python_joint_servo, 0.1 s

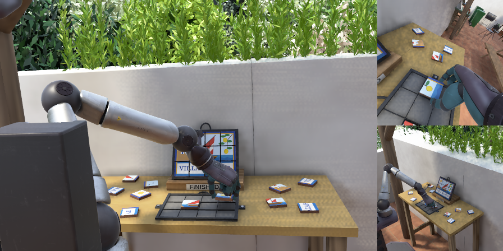R joints -36 40 -83 117 40 29 32, 437 -262 49, 25 5 -97, 0 -100 -5, 32, tips 17 13 125, 14 76 125, 6 45 63, -10 43 56, -22 42 51. Torso joints 532. Base. Camera -634 -350 500, 96 17 -20, 16 -98 -6
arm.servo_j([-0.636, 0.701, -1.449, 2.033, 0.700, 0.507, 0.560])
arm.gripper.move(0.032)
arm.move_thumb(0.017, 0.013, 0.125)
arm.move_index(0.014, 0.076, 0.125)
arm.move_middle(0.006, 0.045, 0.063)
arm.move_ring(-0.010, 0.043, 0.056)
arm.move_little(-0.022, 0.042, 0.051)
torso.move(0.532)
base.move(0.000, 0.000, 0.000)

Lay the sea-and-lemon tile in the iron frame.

arm.servo_j([-0.618, 0.688, -1.418, 2.044, 0.708, 0.477, 0.535])
arm.gripper.move(0.017)
arm.move_thumb(0.018, 0.037, 0.120)
arm.move_index(0.017, 0.055, 0.121)
arm.move_ring(-0.010, 0.044, 0.055)
